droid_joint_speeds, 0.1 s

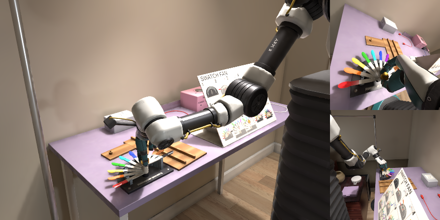R joints 29 8 59 -27 -104 113, 459 -409 67, 1 0 -100, -52 -86 0, 16, tips 9 30 123, 24 56 124, 8 66 125, -9 40 59, -21 40 54. Torso joints 444. Base. Camera 857 232 508, -57 -75 -34, -79 61 -1

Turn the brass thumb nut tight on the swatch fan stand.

[0.00, -0.01, 0.01, 0.00, -0.05, 0.04, 0.99, 0.012, -0.002, -0.004, 0.000, 0.000, 0.000, -0.006, -0.014, -0.007, 0.000, 0.000, 0.000, 0.000, 0.000, 0.000, 0.000, 0.000, 0.000, 0.00]
